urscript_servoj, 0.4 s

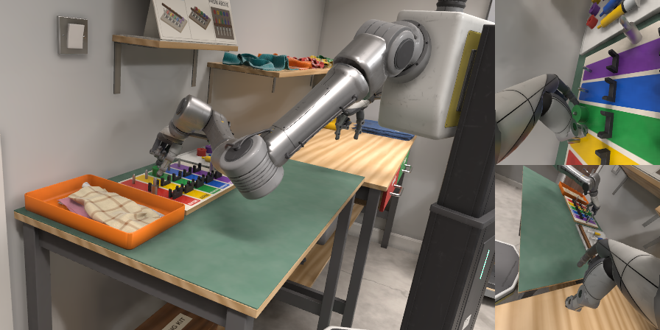R joints 98 80 -143 130 -33 0 99, 408 -222 130, 0 0 -100, 34 94 0, 47, tips 12 8 134, 16 94 136, 7 47 81, -11 43 71. L joints 8 48 -19 109 24 -61 4, 604 443 34, 15 35 -93, -92 39 0, 28, tips 14 -20 134, 16 -82 136, 7 -48 77, -11 -45 69. Torso joints 758. Base. Camera -400 1083 434, 68 -68 -29, -68 -73 11
servoj([1.7120, 1.4021, -2.4994, 2.2603, -0.5722, 0.0085, 1.7316]) # right
rq_move(141) # right
set_thumb([0.012, 0.008, 0.134]) # right
set_index([0.016, 0.094, 0.136]) # right
set_middle([0.007, 0.047, 0.081]) # right
set_ring([-0.011, 0.043, 0.071]) # right
servoj([0.1441, 0.8447, -0.3356, 1.9019, 0.4114, -1.0590, 0.0765]) # left
rq_move(186) # left
set_thumb([0.014, -0.020, 0.134]) # left
set_index([0.016, -0.082, 0.136]) # left
set_middle([0.007, -0.048, 0.077]) # left
set_ring([-0.011, -0.045, 0.069]) # left
set_torso([0.758])
set_base([0.000, 0.000, 0.0000])

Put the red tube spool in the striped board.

set_index([0.016, 0.093, 0.136]) # right
set_middle([0.007, 0.047, 0.080]) # right
set_ring([-0.011, 0.043, 0.072]) # right
servoj([0.1505, 0.8552, -0.3300, 1.9202, 0.4231, -1.0792, 0.0811]) # left
rq_move(185) # left
set_index([0.016, -0.081, 0.136]) # left
set_middle([0.007, -0.047, 0.080]) # left
set_ring([-0.011, -0.043, 0.071]) # left
set_base([0.000, 0.000, -0.0004])
